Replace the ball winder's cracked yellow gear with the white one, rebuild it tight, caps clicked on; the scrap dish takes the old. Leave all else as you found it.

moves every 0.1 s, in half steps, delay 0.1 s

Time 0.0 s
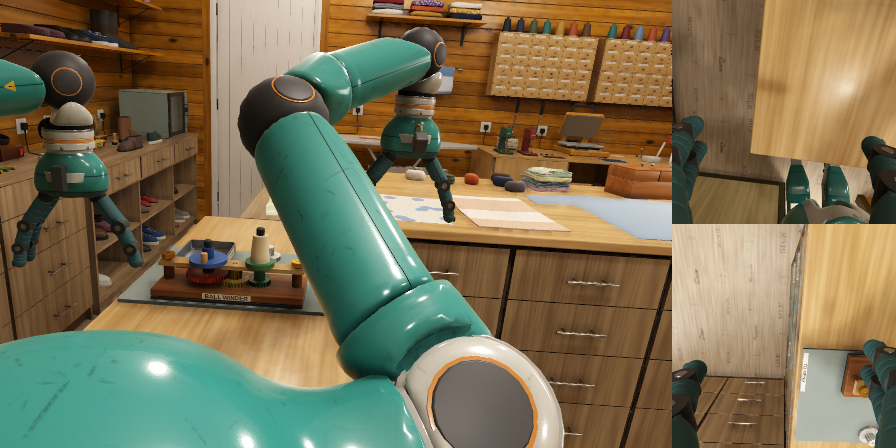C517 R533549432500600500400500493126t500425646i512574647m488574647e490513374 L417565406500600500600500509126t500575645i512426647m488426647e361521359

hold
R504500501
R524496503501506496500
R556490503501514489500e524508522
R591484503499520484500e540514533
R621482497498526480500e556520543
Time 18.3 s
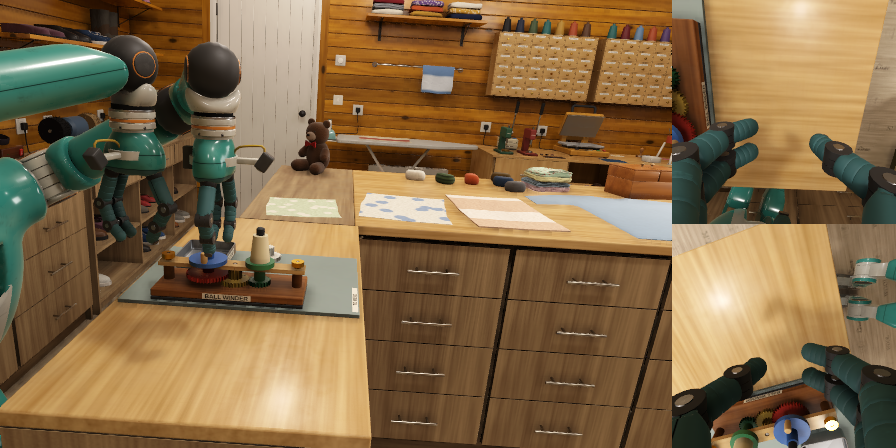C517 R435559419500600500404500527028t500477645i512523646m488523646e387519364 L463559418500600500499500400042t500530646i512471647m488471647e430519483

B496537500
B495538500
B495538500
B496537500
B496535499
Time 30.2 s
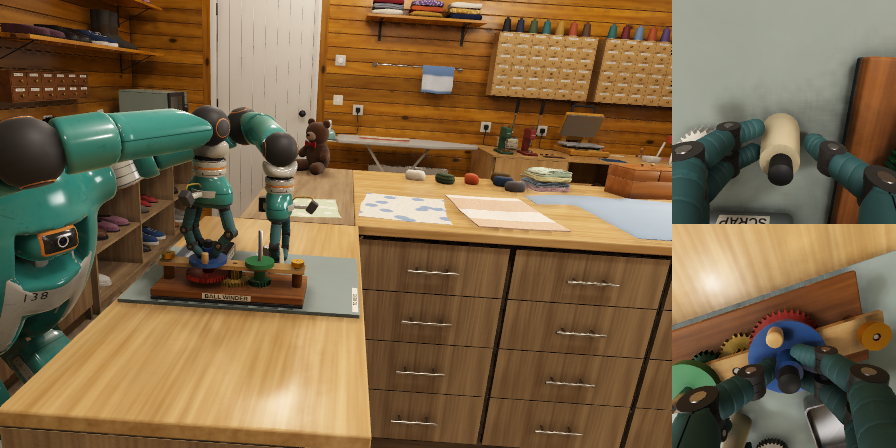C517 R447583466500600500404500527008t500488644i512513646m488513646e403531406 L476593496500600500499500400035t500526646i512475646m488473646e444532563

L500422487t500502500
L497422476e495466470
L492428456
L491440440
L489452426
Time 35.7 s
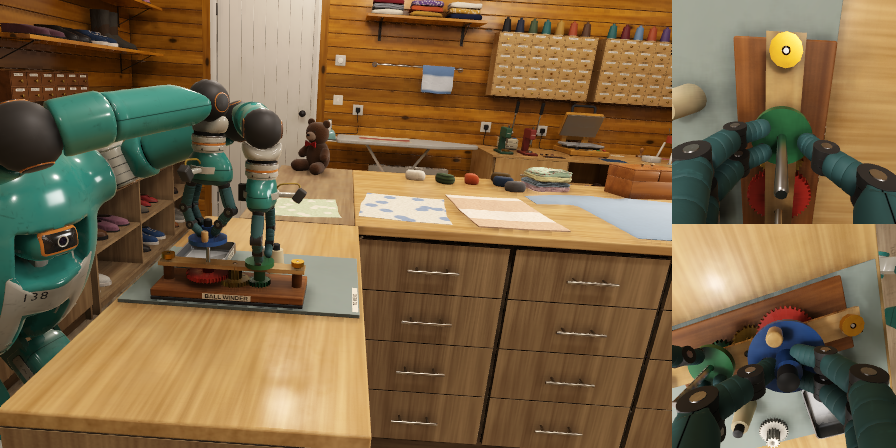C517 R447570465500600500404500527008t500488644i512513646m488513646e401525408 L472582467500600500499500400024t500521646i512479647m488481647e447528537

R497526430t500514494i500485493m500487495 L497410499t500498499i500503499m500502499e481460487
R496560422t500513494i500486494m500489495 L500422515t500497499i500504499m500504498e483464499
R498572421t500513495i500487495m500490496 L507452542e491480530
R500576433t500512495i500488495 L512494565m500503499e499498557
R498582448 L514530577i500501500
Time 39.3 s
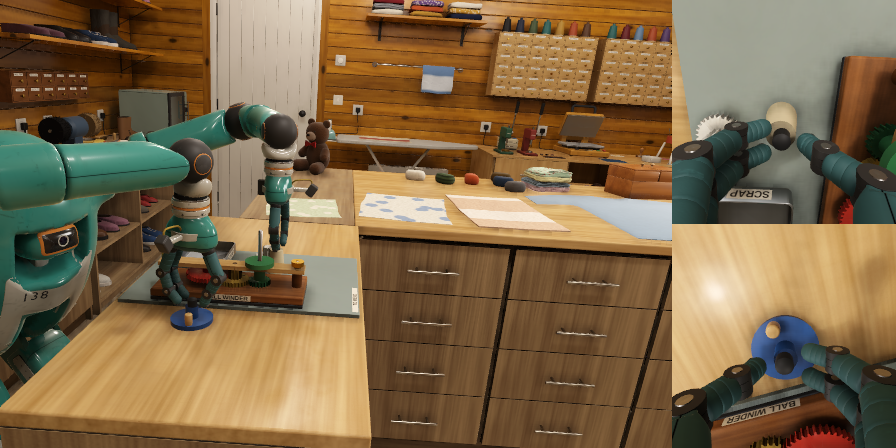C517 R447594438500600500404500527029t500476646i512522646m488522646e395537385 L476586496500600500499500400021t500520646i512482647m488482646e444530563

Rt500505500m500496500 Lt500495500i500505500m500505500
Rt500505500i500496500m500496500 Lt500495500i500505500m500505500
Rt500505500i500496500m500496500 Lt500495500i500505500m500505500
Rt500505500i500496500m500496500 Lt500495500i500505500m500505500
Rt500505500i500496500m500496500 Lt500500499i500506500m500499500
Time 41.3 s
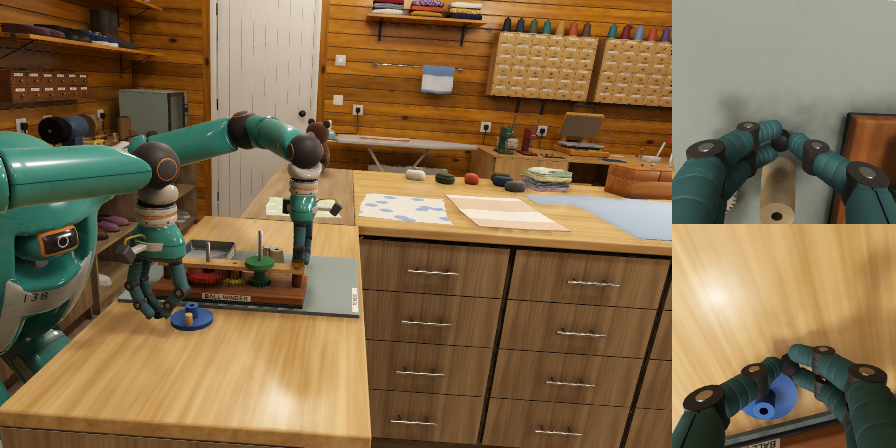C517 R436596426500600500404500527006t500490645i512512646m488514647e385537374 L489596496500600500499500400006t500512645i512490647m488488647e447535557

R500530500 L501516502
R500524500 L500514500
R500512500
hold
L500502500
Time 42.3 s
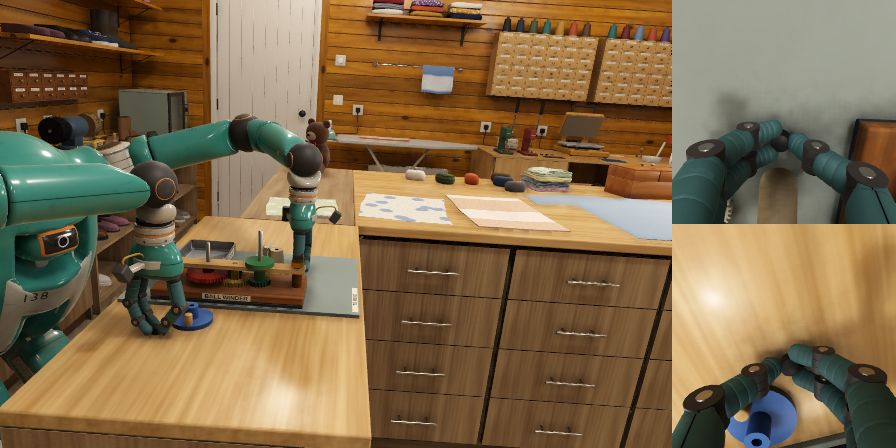C517 R436602426500600500404500527006t500490645i512512646m488514647e385541372 L489600496500600500499500400005t500512645i512490647m488488647e448537558

Rt500498500i500502500m500502500 Lt500501500i500498500m500498500
Rt500497500i500503500m500503500 Lt500502500i500497500m500497500
Rt500496500i500504500m500504500 L500502500t500503500i500495500m500495500
Rt500489500i500509500m500508500 Lt500508500i500490500m500491500
R502492499t500485500i500510500m500511500 L500484500t500512500i500487500m500488500
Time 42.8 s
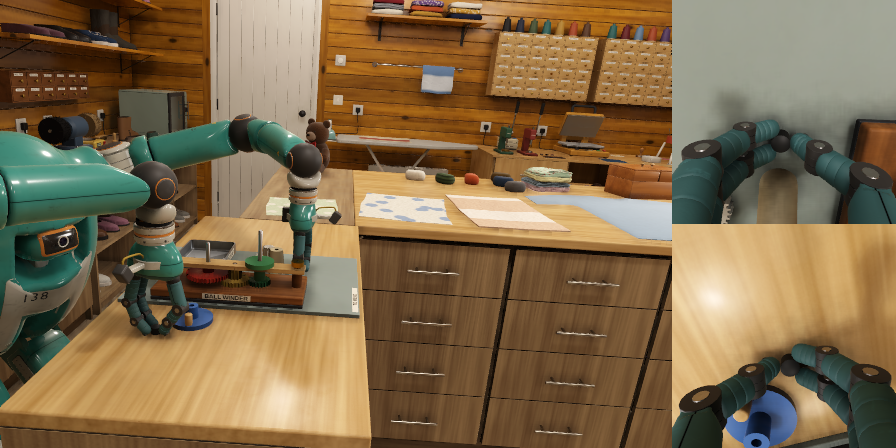C517 R436602426500600500404500527012t500487645i512515646m488517647e385541372 L489600496500600500499500400011t500515645i512487646m488486646e448537558

R500474500t500485499i500506500m500511499 L500458500t500513500i500490500m500488500
R499454504t500494500m500503500e495472506 L501438489500506500500t500505500i500495500m500495500
R497442511t500501500m500497500 L498434475500516500500t500500501i500499500m500501500
R497446522500508500500 L500446468500536500500t500497500i500501500
R494458533500520500500 L501468470500564500500
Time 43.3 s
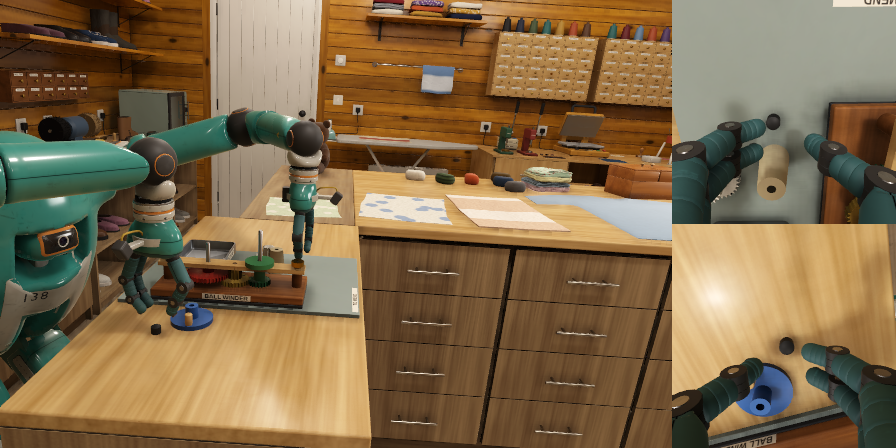C517 R436592428500600500404500528032t500475645i512522646m488525647e384536373 L489587492500600500490500401032t500525646i512477646m488476646e447533555

R490468543500534500500 L500484475500582500500
R488476550500546500500 L500488473500586500500e504496472
R488478556500552500500 L500486466500586500500
R488478561500552500500 L500484460499588498500
R486478563500550500500 L499484458500588500500
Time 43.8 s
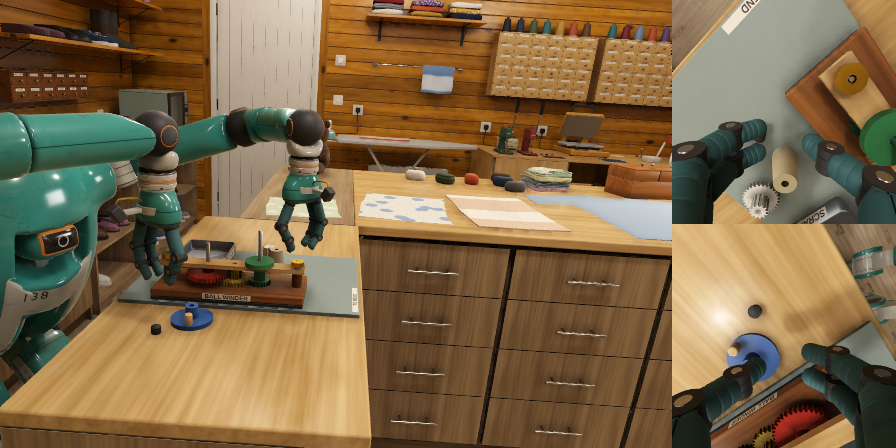C517 R433584441500600500422500562029t500476645i512522646m488523647e388529380 L489582484500600500424500435029t500524645i512478646m488477646e448532547

R487478565500550500500 L499482458502588499500
R487478565500550500500 L499482458500588500500
R486476563500550500500 L499484458500588500500
R487478559500548500500 L501486462499586498500
R490484549500546500500e504470541 L500486468499586498500
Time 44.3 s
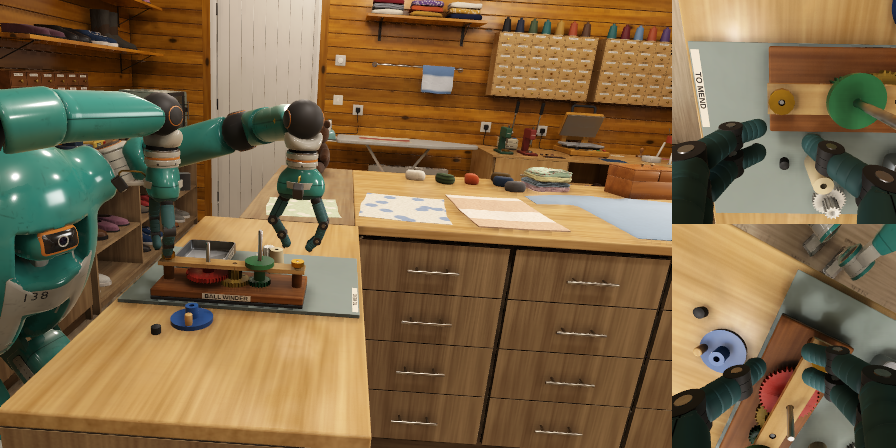C517 R429578458500600500458500591029t500476645i512522646m488523647e392522392 L489577473500600500401500512029t500524645i512478646m488477646e449533535

R493496538501534502500 L500496475500570500500
R495508525500516500500 L499508477500540500500
R497514511502504499500 L499514484500518500500
R499508504
hold
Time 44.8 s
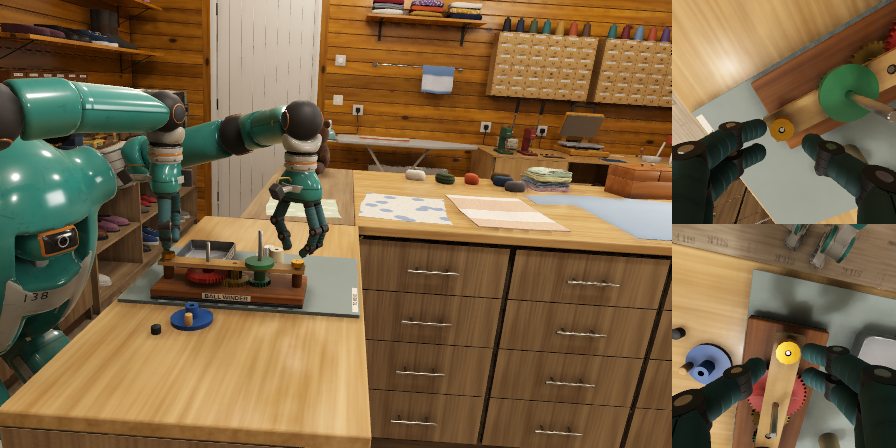C517 R427578466500600500477500597029t500476645i512522646m488523647e394518399 L489578467500600500415500553029t500524645i512478646m488477646e449534528

L500500500
hold
hold
R498514501 L500514500
R496528501 L501528502e504504505
R498530501 L503530501
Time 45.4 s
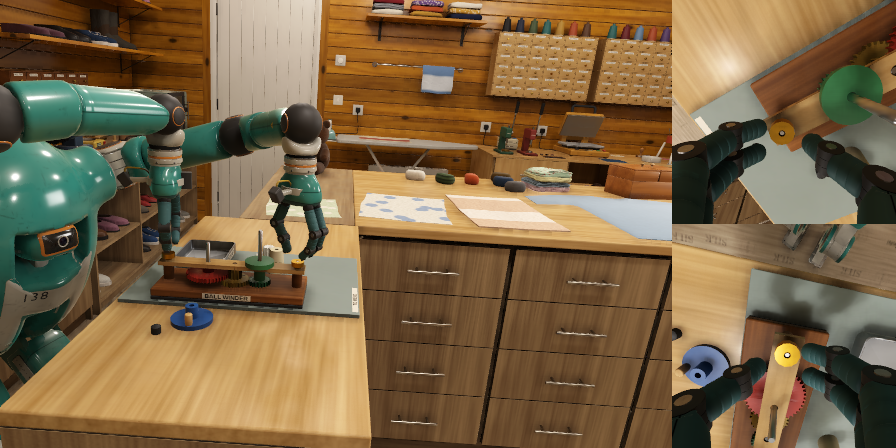C517 R427580466500600500477500597029t500476645i512522646m488523647e394519399 L489580467500600500415500553029t500524645i512478646m488477646e449535528

R501524502 L500522500
R500514500 L501514502
hold
L500500500
hold
hold
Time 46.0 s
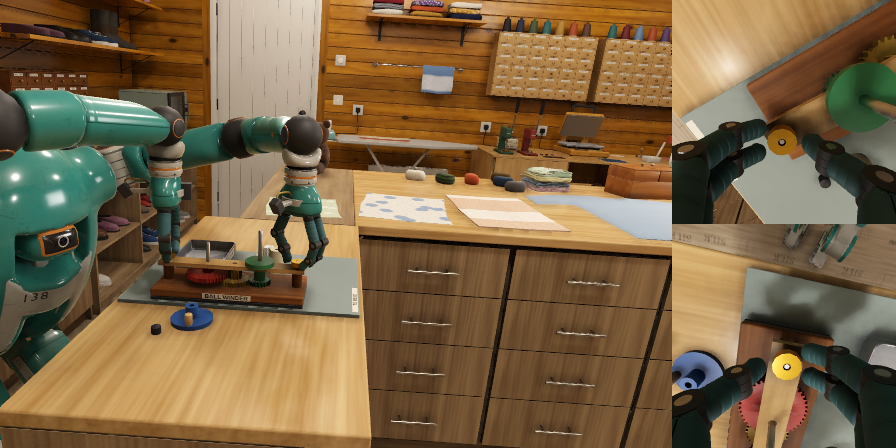C517 R427584466500600500477500597029t500476645i512522646m488523647e395521399 L489584467500600500415500553029t500524645i512478646m488477646e449536529

hold
hold
R498498501
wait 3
R502502499t500504500i500496500m500495500 L500502500t500495500i500505500m500505500
R503504501500498500500 L500504500500498500500
Rt500504500i500496500m500495500 L501504502
R500502500500498500500t500504500i500496500m500495500 L501502502500498500500t500495500i500505500m500505500
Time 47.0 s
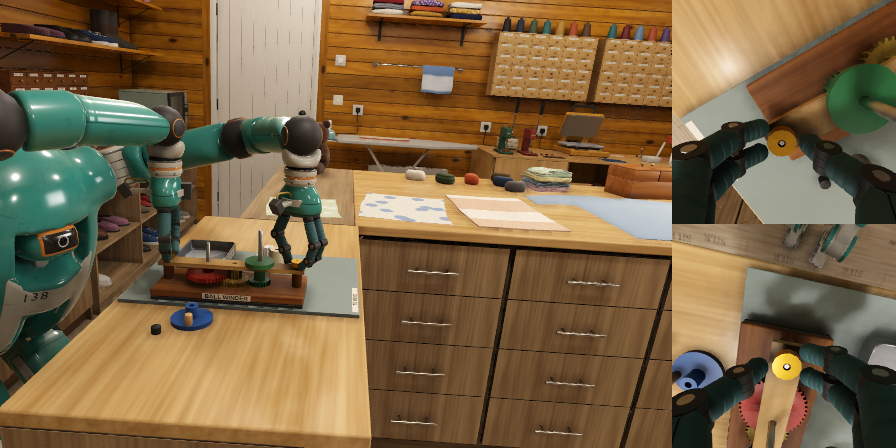C517 R427584466500600500477500597024t500479645i512520646m488520647e395521399 L489584467500600500415500553023t500520645i512481646m488480647e449536529

R500500500500498500500t500504500i500496500m500495500 L500500500500498500500t500495500i500505500m500505500
R500500500500496500500t500504500i500496500m500495500 L499500498500496500500i500505500m500505500
R500500500500496500500t500501500i500499500m500499500 L500500500500496500500t500493497i500505498m500505498
R500500500500492500500t500514494i500490496m500489495 L500502500500492500500t500479490i500516493m500516493
R502500499500484500500t500528485i500479490m500478489 L500502500500484500500t500467480i500526487m500526487
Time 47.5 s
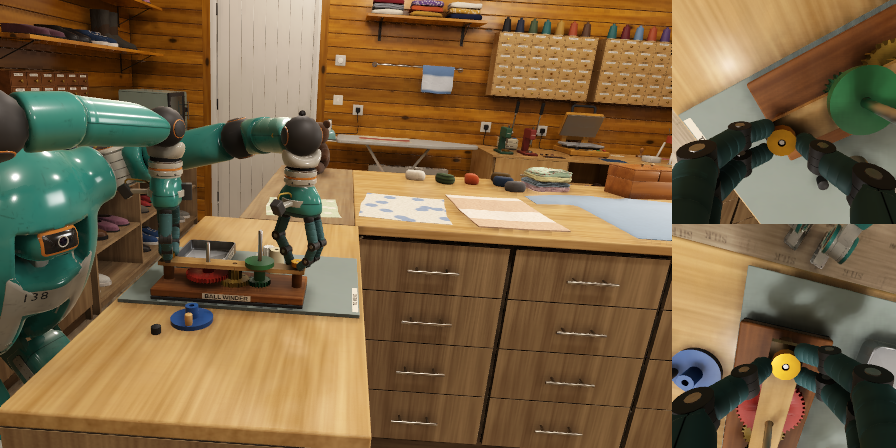C517 R427585466500600500474500597017t500482646i512517647m488516647e395521399 L489585467500600500414500550016t500517646i512484647m488484647e449536529

R502500499500474500500t500536476i500472485m500471484 L499500498500474500500t500465477i500528485m500527485
R500498500500456500500t500534478i500473487 L499498498500456500500t500465477i500529485m500528486
R500498500500436500500t500534478m500471485 L499498498500436500500m500527486
R501498502500416500500t500533479i500473487 L499498498500416500500t500466478
R501498502500400500500 L501498497500400500500
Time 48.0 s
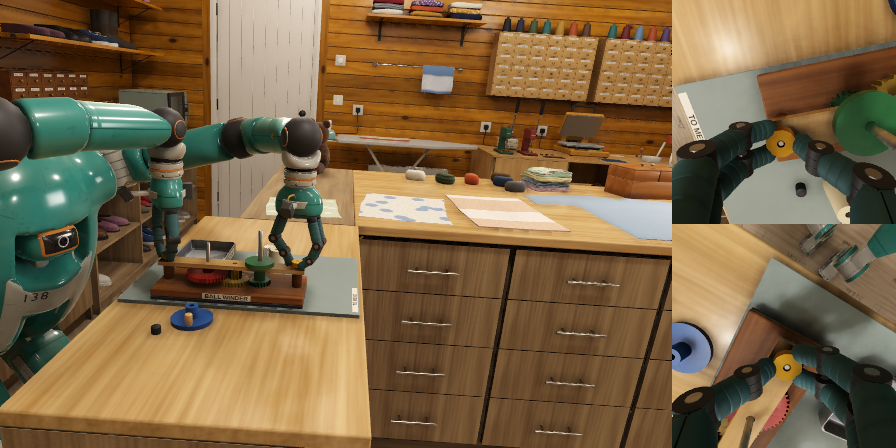C517 R428585466500600500443500582011t500486644i512514645m488514646e397524398 L489585467500600500402500518011t500515644i512486646m488486645e449536529

R501498502500392500500 L501498497500392500500
R501498502500390500500e508518499 L501498497500390500500
R499498503500390500500 L502498499500390500500
R499498503502390499500 L502498499500390500500e495488497
R498498501502390499500 L502498499500390500500
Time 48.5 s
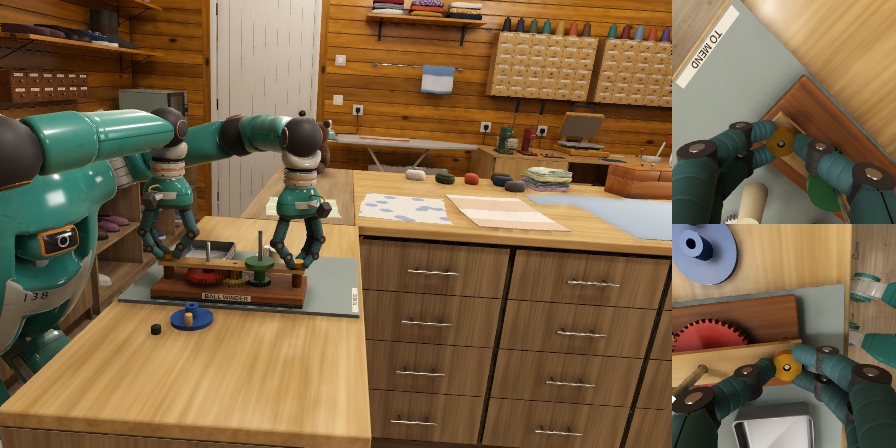C517 R428585467499600500400499497011t500485644i512514645m488514646e400530398 L489585466500600500431500428011t500515644i512486646m488486645e449535528

R498498501499390498500 L503498501500390500500
R498498501499390498500 L503498501500390500500
R498498501500390500500e504514499 L503498501500390500500
R498498501500390500500 L503498501500390500500e494488500
R497498499500390500500 L501498504500388500500
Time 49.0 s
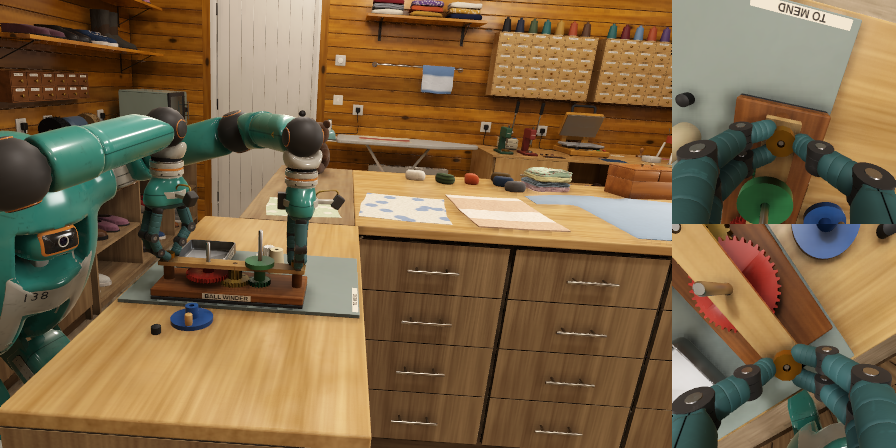C517 R427585467500600500442500418011t500485644i512514645m488514646e402536398 L490585466500600500516500401011t500515644i512486646m488486645e448533527

R497498499502390499500 L501498504500390500500
R497498499502390499500 L501498504500390500500
R497498499500390500500e501500502 L499498504500390500500
R499498498500390500500e498492501 L499498504500390500500
R499498498500390500500 L499500504500390500500
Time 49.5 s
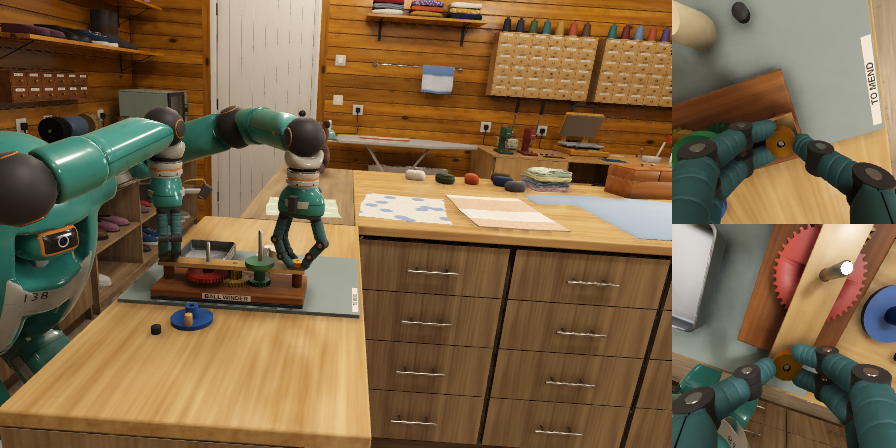C517 R427585467500600500550500413011t500485644i512514645m488514646e403540398 L490585467500600500596500473011t500515644i512486646m488486645e447530527

R499498498500390500500e501506497 L499500503500390500500e493484498
R499498498501390502500e494488495 L497498503500390500500
R501498497501390502500 L497498503500390500500
R501498497502390499500 L497498503500390500500
R501498497502390499500e497494497 L496500501500392500500
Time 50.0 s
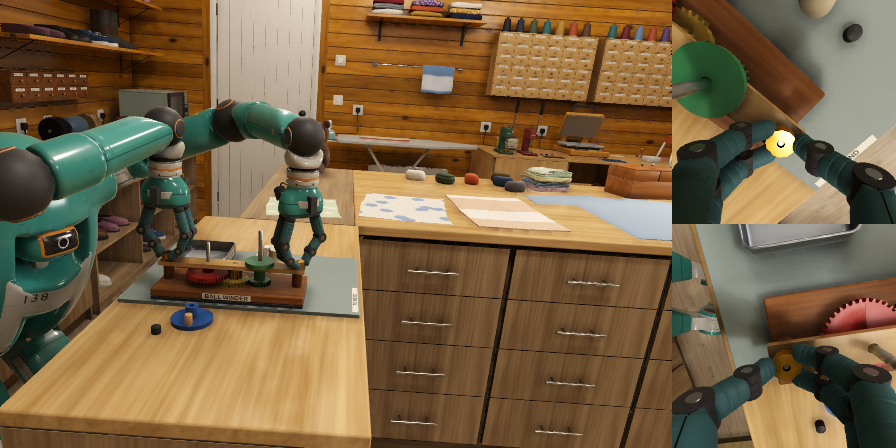C517 R427585467500600500600500499011t500485644i512514645m488514646e403540398 L490585467500600500572500569011t500515644i512486646m488486645e445526527

R501498497500390500500 L496500501500390500500
R502498499500398500500e500500500 L496500501500398500500
R502498499501436502500 L498500501501436502500
hold
L498500501500496500500
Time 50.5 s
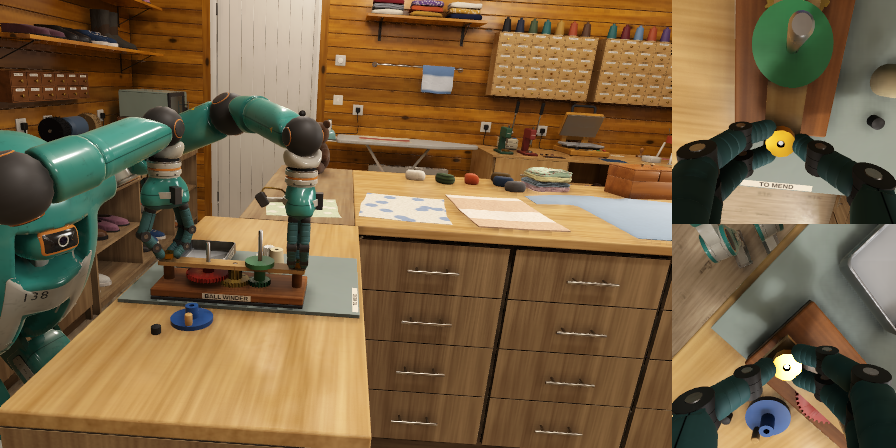C517 R427585466500600500566500575011t500485644i512514645m488514646e402541397 L490585467500600500495500600011t500514644i512486646m488486645e444523526

hold
hold
R500498500500502500500t500526486i500479491m500478490 L500500500502504499500t500473486i500522490m500521491
R501498502500510500500t500509496i500493497m500492497 L499498498502510499500t500490496i500508497m500507497
R499498503500532500500t500499500i500501500m500501500 L499498498500532500500t500501500i500499500m500499500
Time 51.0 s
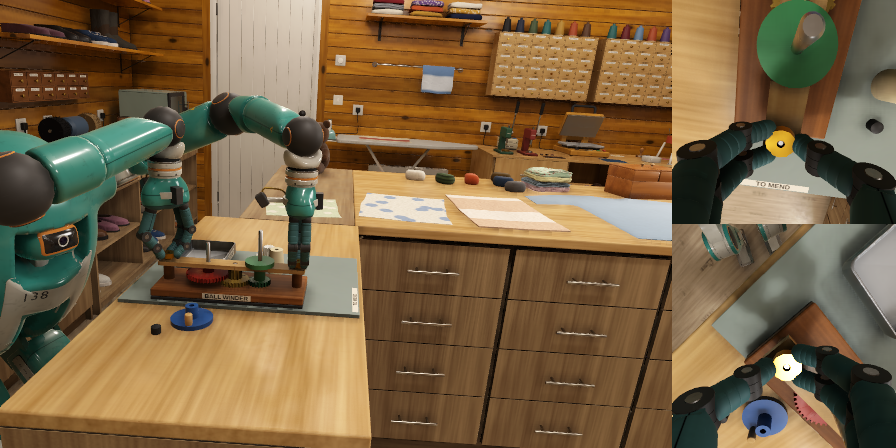C517 R427585466500600500563500577011t500485644i512514645m488514646e402541397 L490585467500600500491500600012t500515644i512486646m488486646e444523526

R499496503498556501500t500498500i500502500m500502500 L500498500500556500500t500502500i500498500m500498500
R498496501498582501500t500498500i500503500m500503500 L500498500500584500500t500502500i500497500m500497500
R499498503500604500500t500497500i500504500m500503500 L502498499500604500500t500503500i500497500m500496500
R499500503500612500500t500495500i500506500m500506500e491474499 L502498499500612500500t500506500i500494500m500494500
R500500500498614501500t500494501m500507500 L502500499500614500500t500506500m500494500e504508499
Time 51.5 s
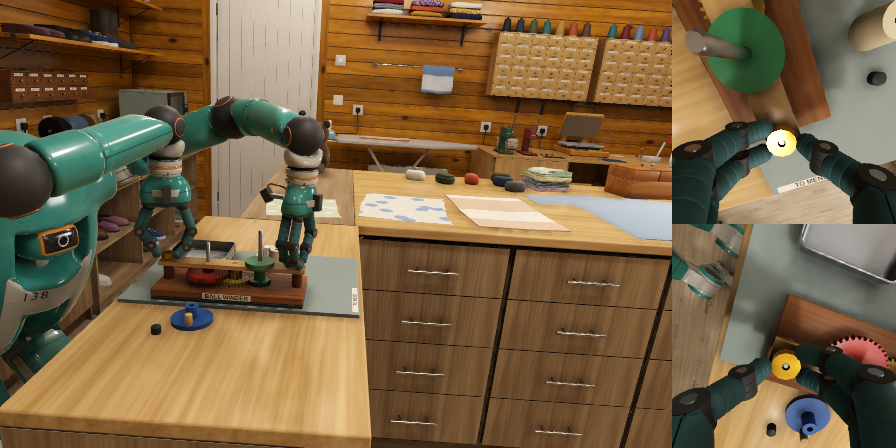C517 R427584467500600500596500527020t500481645i512518646m488518646e402538397 L490584467500600500550500587020t500519645i512482646m488482646e445525527

R500500500498616501500t500497501i500504501m500505500 L501500497500614500500t500504500m500496500
R501500502500614500500m500502500 L501498496500614500500
R501500502500614500500 L499502498502616499500
R501500502500614500500m500499500 L499502498500616500500
R503500501499614498500 L499500498500614500500
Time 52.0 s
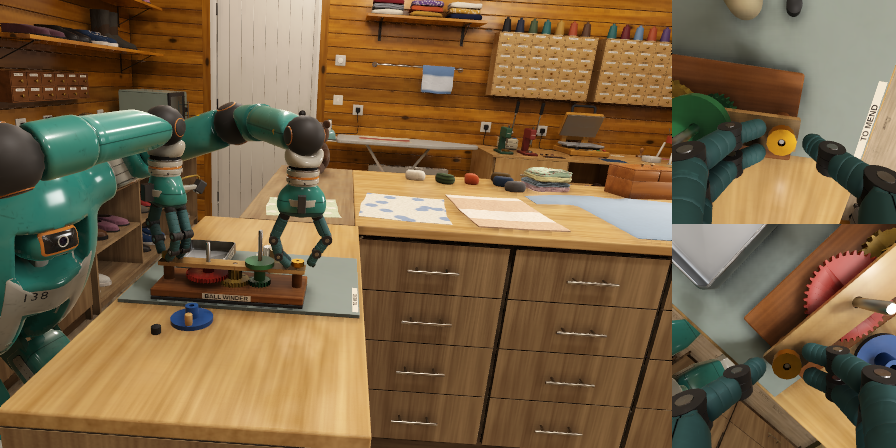C517 R427584467499600500570500428030t500476646i512523647m488524647e400531398 L490584467500600500600500497030t500524645i512477646m488477646e446529527

R502500499500614500500e489470504 L500500500500614500500
R502500499500614500500 L499498498500614500500
R502500499498616501500 L497498499500614500500
R500500500498614501500 L497502499500614500500
R503500501500614500500e488470508 L500500500499614498500e501502504
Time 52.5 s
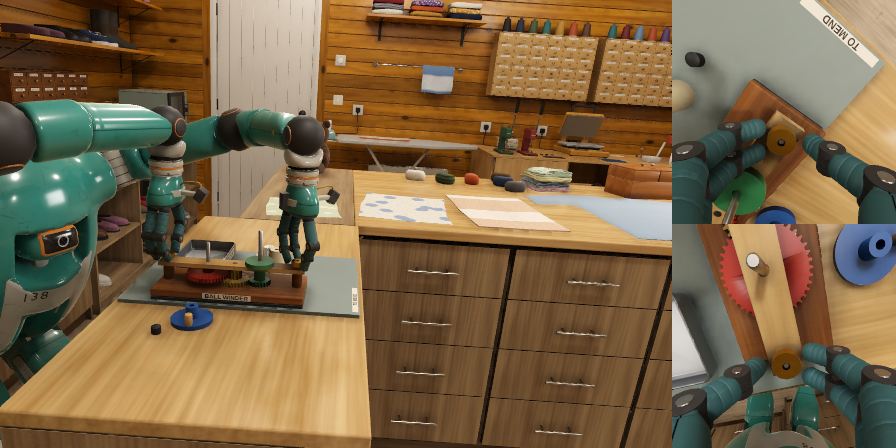C517 R427584467500600500470500405029t500476646i512523647m488523646e397524399 L490584466500600500545500411030t500524645i512477646m488477646e448532527

R502500499500614500500 L498500501500614500500
R501498497499614498500 L498498501500614500500
R501500497499614498500 L498502501500614500500
R499500498500614500500e485468511 L498500501500614500500
R499500498501614502500 L498500501500614500500
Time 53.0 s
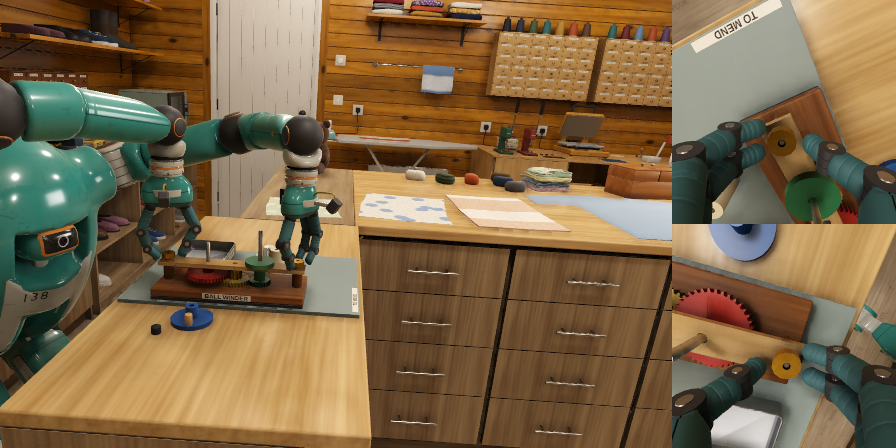C517 R428584467501600500402501481029t500476646i512523647m488523646e394517401 L490584466500600500444500417030t500524645i512477646m488477646e448534528

R499500498500614500500 L499500503500614500500
R499500498498614501500 L501502502500616500500
R498500501498614501500e481464521 L501498502500614500500
R498500501500614500500 L501500502500614500500
R497500499500606500500 L501500502500606500500
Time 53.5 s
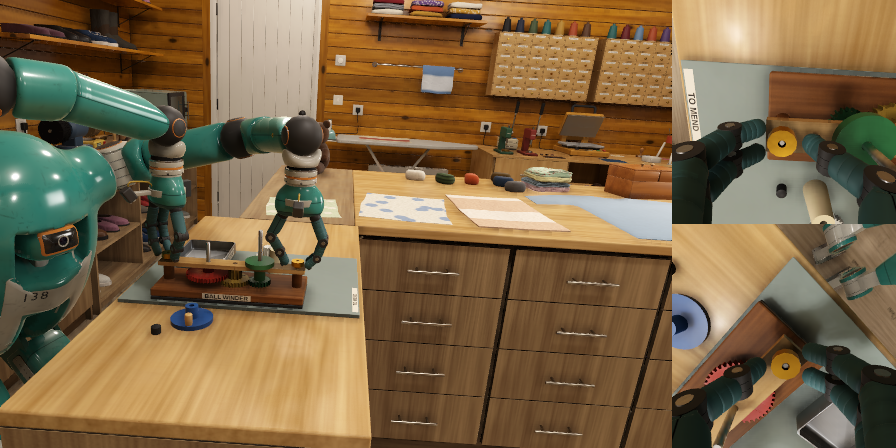C517 R427584466500600500436500577029t500476646i512523647m488523646e389508405 L489584467500600500401500510030t500524645i512477646m488477646e449536529

R497500499500568500500 L500500500500568500500
L500500500
hold
hold
R502500499t500505500i500495500m500496500 Lt500497500i500503500m500503500
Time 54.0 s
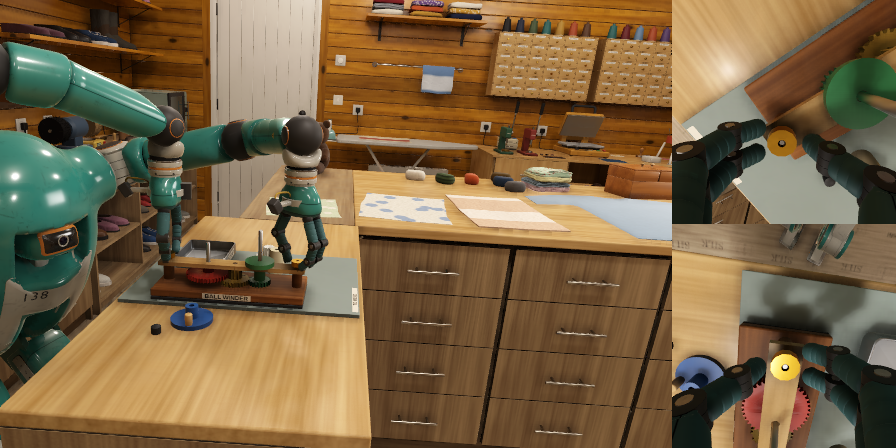C517 R427584466500600500483500599029t500476646i512523647m488523646e387504407 L489584467500600500419500558030t500524645i512477646m488477646e450538529

R501502497500498500500t500506500m500495500e505510494 L501502502500498500500t500496500i500504500m500504500
Ri500495500e507514489 Le498492501
R499500498500498500500t500506500i500494500m500495500 L500500500500498500500t500496500i500504500m500504500
R500498500500496500500t500506500i500495500m500495500 L500498500500496500500t500496500i500504500m500504500
R501500502500494500500t500501500i500494500m500499500e505508496 L500502500500494500500i500504500
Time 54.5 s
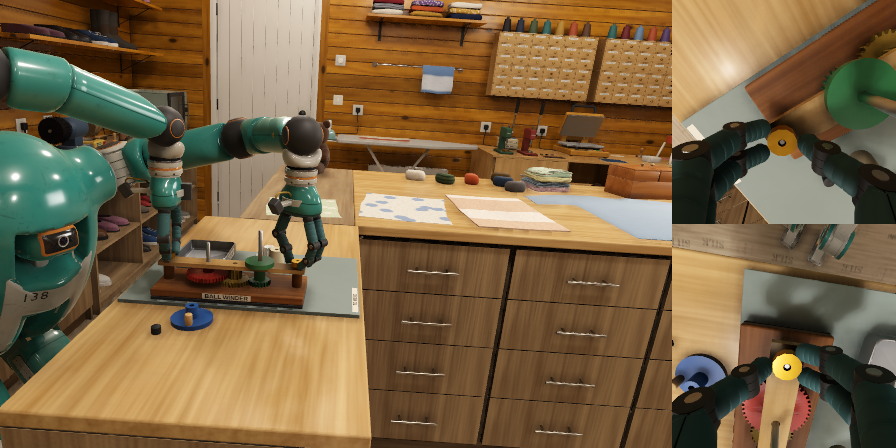C517 R427584466500600500481500598018t500483646i512517647m488518647e388506406 L489584467500600500418500557021t500520645i512481646m488481646e449536529

R501502502500486500500t500504498i500497499m500497499e512520490 L500500500500486500500t500499500i500504500m500504500
R502502499500472500500t500510495i500494497m500494497e515528483 L500500500500472500500t500499500i500501500m500501500
R502500499500436500500t500514494i500492496m500491497 L500500500500436500500t500494498i500504499m500504499
R503500501500402500500t500512496m500493498 L499500498500402500500t500489496i500507497m500508497
R503500501500386500500t500509497i500494498 L499500498500386500500t500488495i500508497m500509497
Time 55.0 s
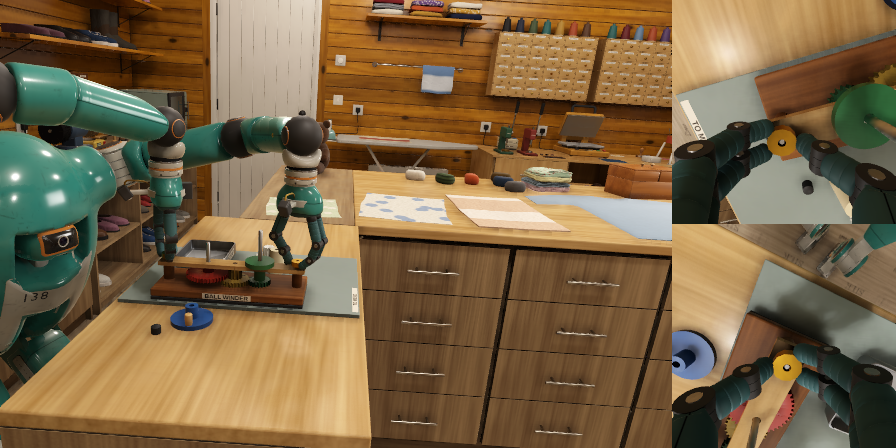C517 R427584466500600500447500585015t500484645i512516646m488517646e391511403 L489584467500600500403500523016t500517645i512484646m488484646e449536529

R501498502500384500500 L501500497500384500500t500490497
R501500502500384500500 L501500497500384500500m500507498
R501500502500382500500e514530491 L501500497500382500500
R499500503501382502500 L502500499500382500500t500489496i500507498
R499500503501382502500t500510496i500493497m500493497e511526494 L502500499500382500500i500508497m500508497e495486497
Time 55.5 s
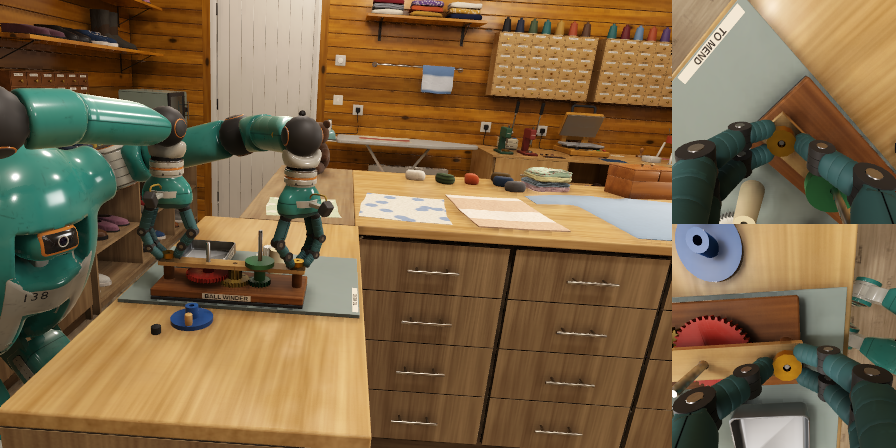C517 R428584467500600500400500492016t500484646i512516647m488517647e395520400 L489584466500600500435500424014t500516645i512485646m488485646e449535528

R499500503500382500500 L504500499500382500500
R499500503500382500500t500511495i500492497m500492497 L504500501500382500500t500489495
R498500501500382500500e509522495 L503500501500382500500
R498498501502382499500t500513495m500491497e503510497 L503500501500382500500
R497498499500382500500t500511496i500493498m500493498 L503500501500382500500
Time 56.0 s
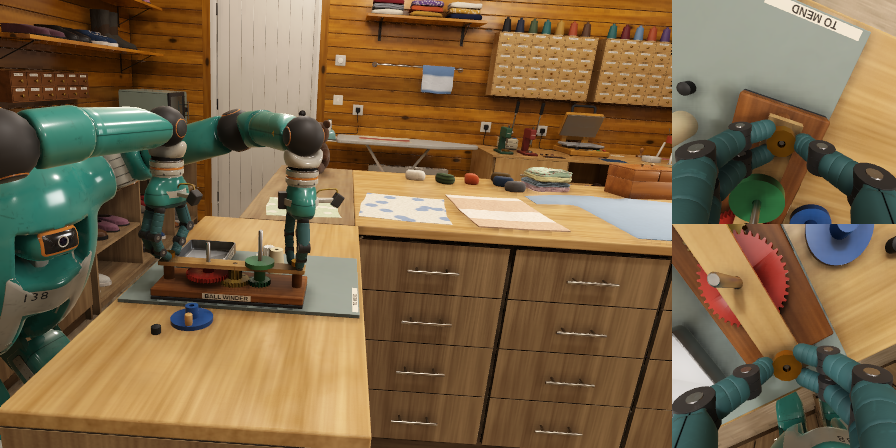C517 R427584467500600500463500407015t500484645i512516646m488517646e398527399 L490584466500600500538500408014t500516645i512485646m488485646e448532527

R497498499500384500500m500492498 L503500501500382500500
R497500499501384502500t500512495m500492497e508520498 L503500501500382500500
R497500499500382500500t500511496m500493498 L501500502500384500500
R499498498500382500500t500510496i500494498 L501500502500384500500
R499498498500382500500t500511496i500493498 L501500502500382500500e492482496
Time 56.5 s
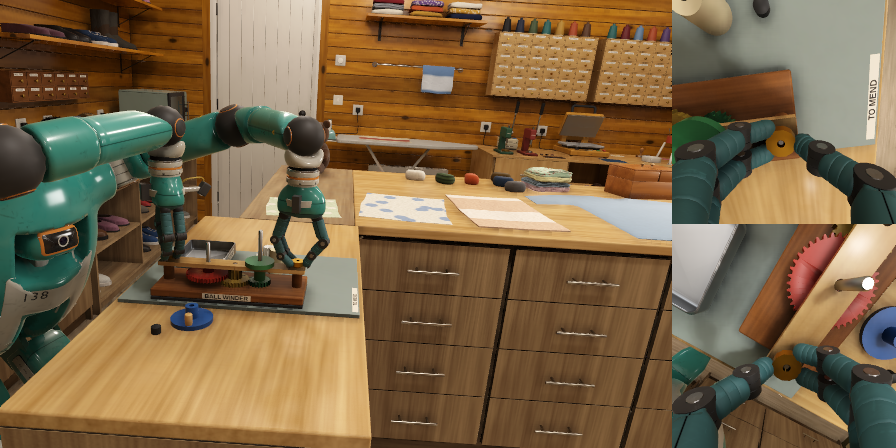C517 R427584467500600500566500425015t500484645i512516646m488517646e400532398 L490584467500600500600500492014t500516644i512485646m488485646e447530527

R499500498500382500500t500512495i500492497m500492497 L501500502500382500500
R499500496500382500500t500513495m500491497 L499500503500382500500
R501500497501384502500i500491497e503516497 L499500503500382500500
R501498497501384502500 L498500501500382500500
R501498497500382500500 L498500501500382500500
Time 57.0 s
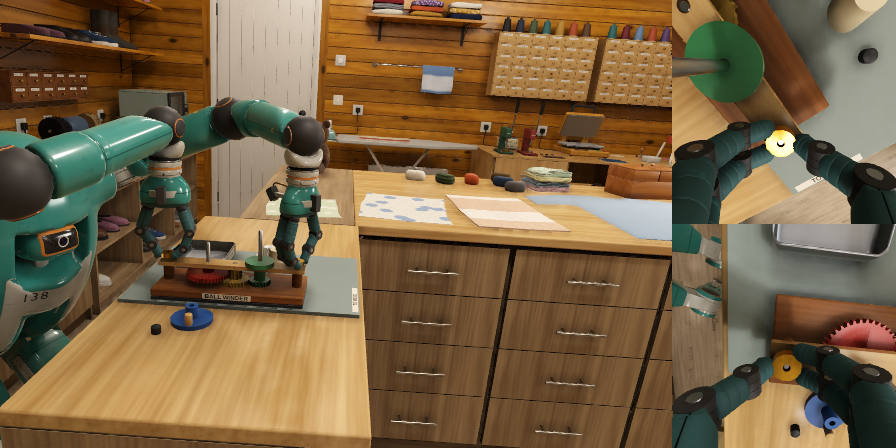C517 R427584467500600500597500525015t500484645i512515646m488517646e402539398 L490584467500600500551500586014t500515644i512484646m488485646e445526527

R501500497502390499500 L500500500500392500500
R502498499500432500500 L500500500500432500500
R502500499500476500500 L500500500500474500500
R502500499500496500500
hold
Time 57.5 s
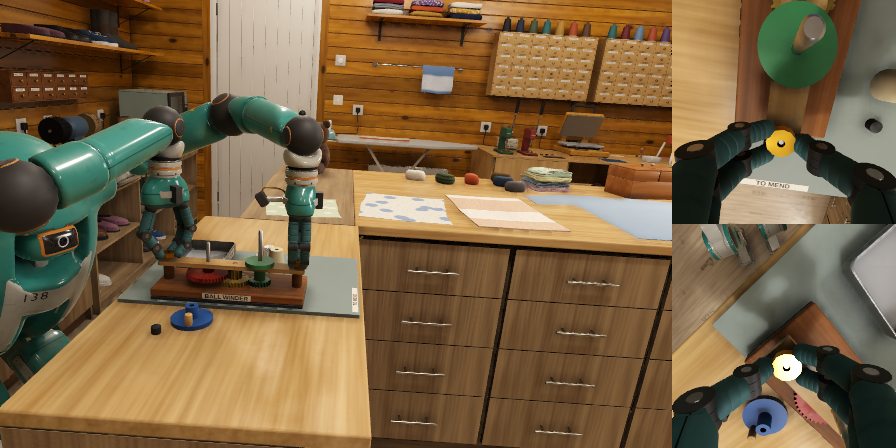C517 R427584466500600500563500578015t500484645i512515647m488517646e403543398 L490584467500600500490500599014t500516644i512485646m488485646e444523526

Rt500510496i500493497m500493497 Lt500492497i500507498m500507498
R500498500500504500500t500503499i500498499m500498499 L502500499500504500500t500497499i500502499m500502499
R500498500500510500500t500499500i500501500m500501500 L502500499500510500500t500501500i500499500m500499500
R503500501500530500500t500498500i500502500m500502500 L502500499500532500500t500502500i500498500m500498500
R501500502500556500500t500497500i500503500m500503500 L502500499500556500500t500503500i500497500m500496500
R499500503500584500500t500496500i500504500m500504500e494476500 L502500499500582500500t500504500i500496500m500495500
